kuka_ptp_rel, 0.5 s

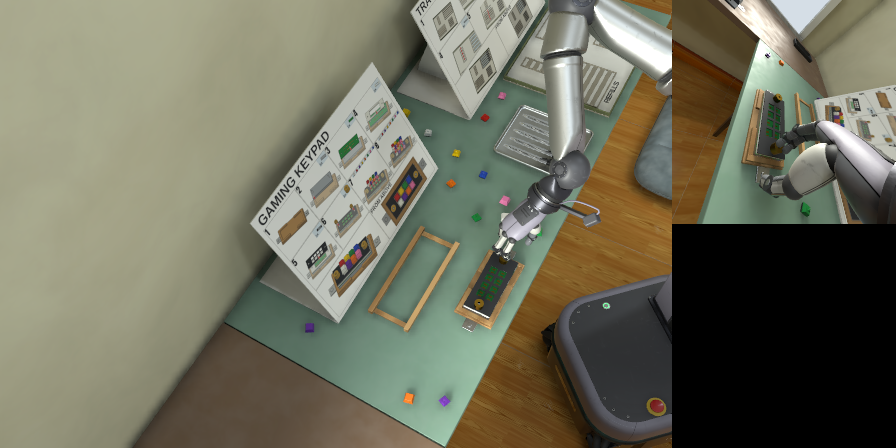R joints 125 45 41 133 48 49 -88, 428 -76 56, -1 0 -100, 97 23 -1, 40, tips 12 13 104, 20 66 105, 6 66 105, -8 34 55. Torso joints 745. Base. Camera 816 546 1312, -4 -53 -85, -97 24 -10

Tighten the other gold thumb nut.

PTP_REL {A1 -6.18, A2 -0.30, A3 3.97, A4 0.45, A5 -4.99, A6 7.63, A7 8.79}
GRIP(40.0)
SET_middle({middle_x -1.0, middle_y -0.4, middle_z -0.2})
